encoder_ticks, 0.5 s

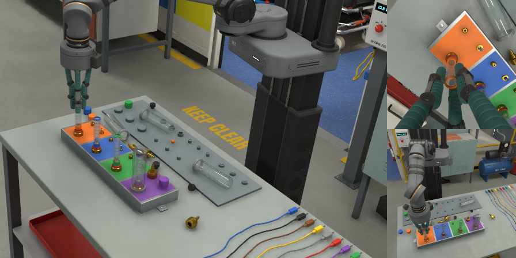R joints -11 16 62 59 -19 69 -123, 699 -15 134, 0 0 -100, -99 -15 0, 19. Torso joints 859. Base. Camera 1232 1496 990, -46 -74 -50, -87 48 9
1925,2229,2754,2719,1827,2838,654,19,859,0,0,2048

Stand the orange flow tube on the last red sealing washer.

1925,2229,2766,2715,1832,2827,657,34,859,0,0,2048
